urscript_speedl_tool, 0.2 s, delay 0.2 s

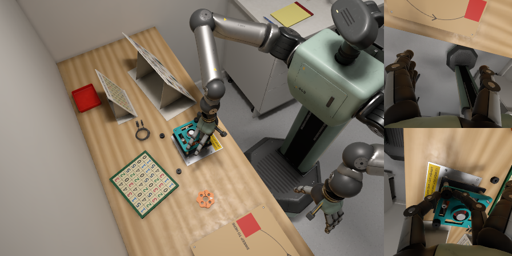R 27 1102 615, -3 100 -4, -66 -5 -75, 23, tips 0 -24 146, 23 103 128, 0 17 148, -23 103 129. L 367 946 255, 0 100 0, -60 0 80, 126, tips 0 76 145, 23 -74 147, 0 -74 147, -23 -74 147. Base. Camera 1222, -3 86 51, 100 4 0

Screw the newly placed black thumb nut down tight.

speedl(in_tool([0.006, -0.002, -0.006, 0.00, 0.10, -2.10]), a=5) # right
rq_move(179) # right
set_thumb([0.000, -0.019, -0.001]) # right
set_index([0.000, 0.000, 0.000]) # right
set_middle([0.000, 0.039, -0.003]) # right
set_ring([0.000, 0.000, 0.000]) # right
speedl(in_tool([0.000, 0.000, 0.000, 0.00, 0.00, 0.00]), a=5) # left
rq_move(0) # left
set_thumb([0.000, 0.000, 0.000]) # left
set_index([0.000, 0.000, 0.000]) # left
set_middle([0.000, 0.000, 0.000]) # left
set_ring([0.000, 0.000, 0.000]) # left
set_base([0.000, 0.000, 0.00])
